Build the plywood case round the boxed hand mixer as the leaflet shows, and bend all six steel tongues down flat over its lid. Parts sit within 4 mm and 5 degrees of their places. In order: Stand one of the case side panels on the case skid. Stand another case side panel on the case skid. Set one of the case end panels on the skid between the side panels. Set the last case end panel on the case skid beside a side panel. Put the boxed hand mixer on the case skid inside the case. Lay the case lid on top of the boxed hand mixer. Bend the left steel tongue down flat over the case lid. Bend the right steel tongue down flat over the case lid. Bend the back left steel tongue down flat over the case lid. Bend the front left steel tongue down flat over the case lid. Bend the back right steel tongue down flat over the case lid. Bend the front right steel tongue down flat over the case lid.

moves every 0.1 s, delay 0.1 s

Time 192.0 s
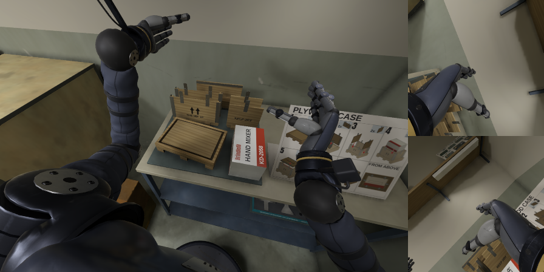C548 R555552327457485589587468536096t515488623i521606624m504606625r487607622l472604602e597618232 L481525383578489562558476423096t515512623i521394624m504394625r487393622l472396602e437601326

hold
R500498500 L500498500
R500493500e500493500 L500493500e500493500
R500486500e500486499 L500486500e500486499
R500480499e500480499 L500480499e500480500
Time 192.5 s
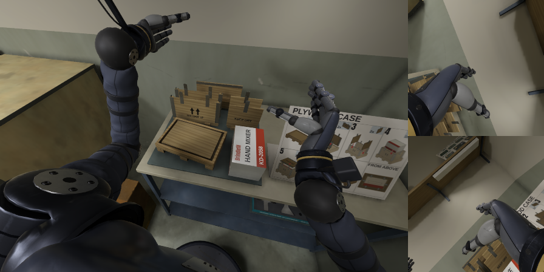C548 R555551327457485589587468536096t515488623i521606624m504606625r487607622l472604602e597618232 L481524383578489562558476423096t515512623i521394624m504394625r487393622l472396602e437601326

R500476499e500478503 L500475499e501476503
R500474500e501477505 L500474500e501474504
R500476500e500478503 L500477500e500477502
R500479500e500480500 L500480500e500480500
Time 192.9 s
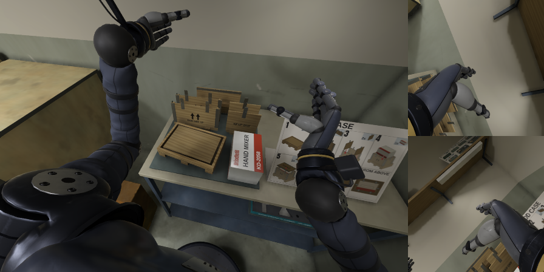C548 R555550327457485589587468536096t515488623i521606624m504606625r487607622l472604602e597617233 L481523383578489562558476423096t515512623i521394624m504394625r487393622l472396602e437600328

R500480499e500480499 L500480499e500480500
R500480500e500480499 L500479500e500480500
R500480500e500480499 L500479500e500480499
R500480500e500479499 L500479500e500480500
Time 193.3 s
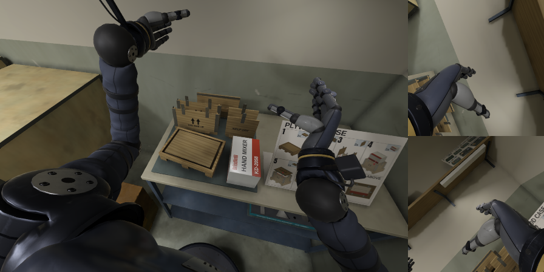C548 R555550327457485589587468536096t515488623i521606624m504606625r487607622l472604602e597617233 L481523383578489562558476423096t515512623i521394624m504394625r487393622l472396602e437600328

R500479500e500479500 L500480500e500480500
R500480500e500480499 L500480499e500480499
R500480500e500480499 L500480499e500480499
R500482499e500480498 L500481500e500481498
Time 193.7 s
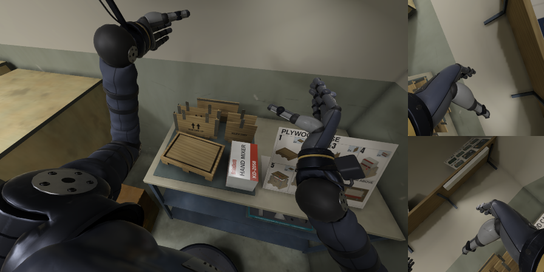C548 R555550327457485589587468536096t515488623i521606624m504606625r487607622l472604602e597617233 L481523383578489562558476423096t515512623i521394624m504394625r487393622l472396602e437600328

R500486499e499482495 L500486500e499486495
R500493500e499490496 L500493500e499493496
hold
hold
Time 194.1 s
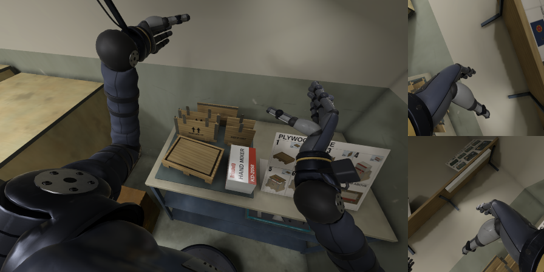C548 R555552328457485589587468536096t515488623i521606624m504606625r487607622l472604602e597618232 L481525383578489562558476423096t515512623i521394624m504394625r487393622l472396602e437602326

hold
hold
hold
B500500503
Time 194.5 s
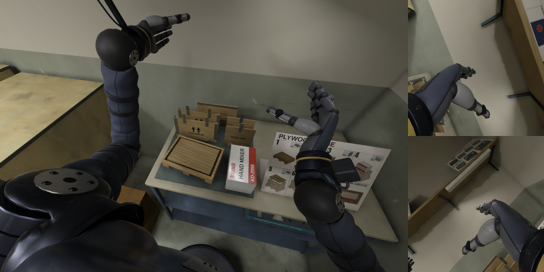C548 R555552327457485589587468536096t515488623i521606624m504606625r487607622l472604602e597618232 L481525383578489562558476423096t515512623i521394624m504394625r487393622l472396602e437601326

B500500510
B500500519
B500500528
L498500500 B500500536
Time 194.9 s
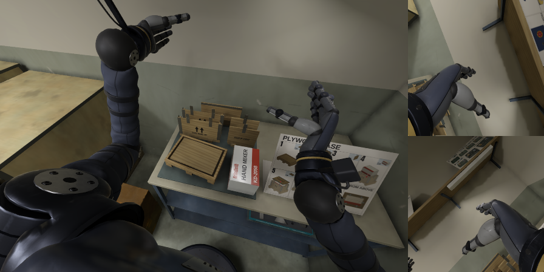C548 R555552327457485589587468536096t515488623i521606624m504606625r487607622l472604602e597618232 L481525383578489562559476423096t515512623i521394624m504394625r487393622l472396602e437601326

R498499500 B500500544
L498500499 B500500552
B500500558
B500500564
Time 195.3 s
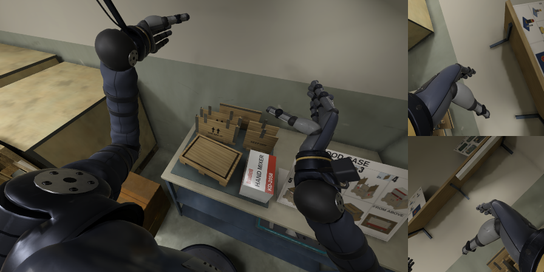C548 R555551327457485589587468536096t515488623i521606624m504606625r487607622l472604602e597618232 L481525383578489562558476423096t515512623i521394624m504394625r487393622l472396602e437601326

R499500500 B500500570
L499499500 B500500574
B500500577
B500500580
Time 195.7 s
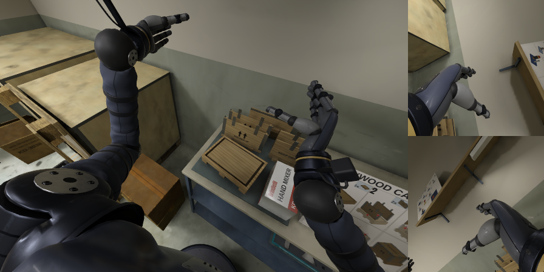C548 R555552328457485589587468536096t515488623i521606624m504606625r487607622l472604602e597618232 L481525383578489562558476423096t515512623i521394624m504394625r487393622l472396602e437601326

B500500582
B500500583
B500500583
B500500582
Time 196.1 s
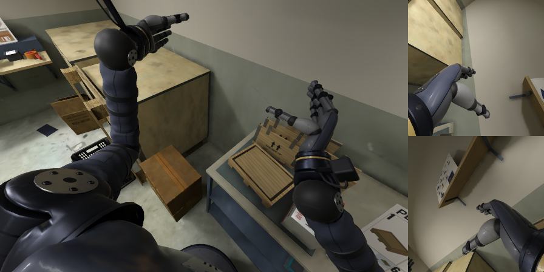C548 R555552328457485589587468536096t515488623i521606624m504606625r487607622l472604602e597618232 L481525383578489562558476423096t515512623i521394624m504394625r487393622l472396602e437601326

B500500579
L500500499 B500500576
B500500571
B500500566
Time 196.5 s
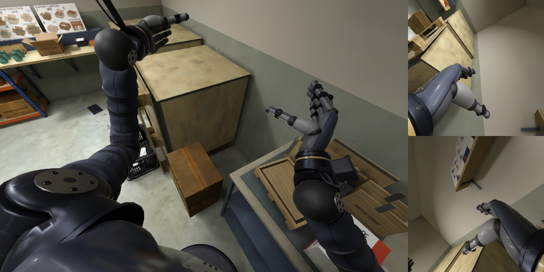C548 R555552328457485589587468536096t515488623i521606624m504606625r487607622l472604602e597618232 L481525383578489562558476423096t515512623i521394624m504394625r487393622l472396602e437601326

B500500561
B500500555
L501500500 B500500547
B500500539
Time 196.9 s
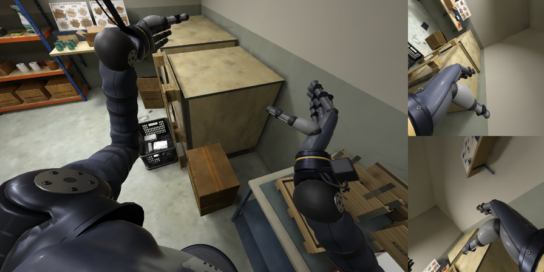C548 R555552328457485589587468536096t515488623i521606624m504606625r487607622l472604602e597618232 L481525383578489562558476423096t515512623i521394624m504394625r487393622l472396602e437601326

L502499500 B500500531
R502500499 B500500522
B500500513
R502500499 L502500499
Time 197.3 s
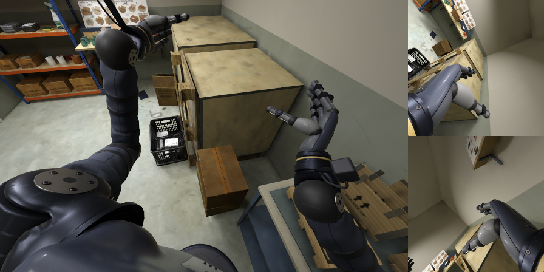C548 R555552327457485589587468536096t515488623i521606624m504606625r487607622l472604602e597618232 L481525383578489562558476423096t515512623i521394624m504394625r487393622l472396602e437601326

hold
hold
hold
hold
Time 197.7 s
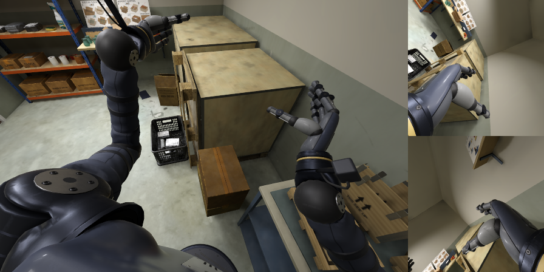C548 R555552327457485589587468536096t515488623i521606624m504606625r487607622l472604602e597618232 L481525383578489562558476423096t515512623i521394624m504394625r487393622l472396602e437601326

hold
B504500500
B516500500
B531500500
B544500499
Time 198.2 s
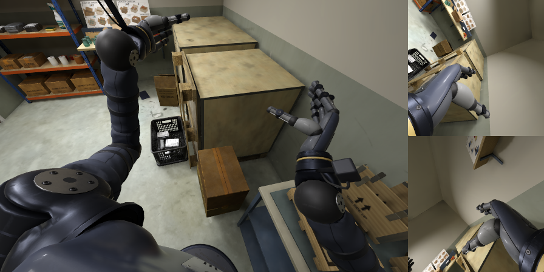C548 R555551328457485589587468536096t515488623i521606624m504606625r487607622l472604602e599618236 L481524383578488562558476422096t515512623i521394624m504394625r487393622l472396602e439601330

B553500499
B557500499
B556500499
B549500499
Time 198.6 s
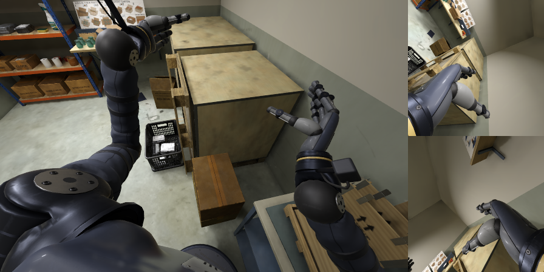C548 R555552327457485589588468537096t515488623i521606624m504606625r487607622l472604602e598618233 L481525383578489562558476423096t515512623i521394624m504394625r487393622l472396602e438601328

B539500500
B525500500
B510500499
B501500494
